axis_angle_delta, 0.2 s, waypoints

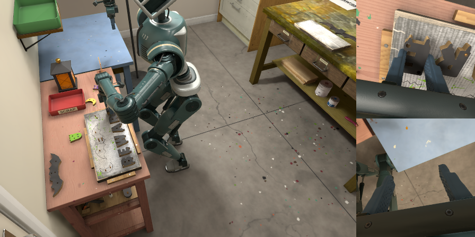R 285 -389 228, 0 0 -100, -1 -100 0, 70. L 348 190 50, 1 -1 -100, -18 98 -1, 29. Base. Camera 190 1178 1027, -14 -65 -74, -98 20 1

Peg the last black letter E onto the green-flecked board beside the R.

left position: 0.0 0.0 -0.8; rotation: -0.14 -0.95 0.27 0.1; gripper: 0.0
base: 0.0 0.0 0.0
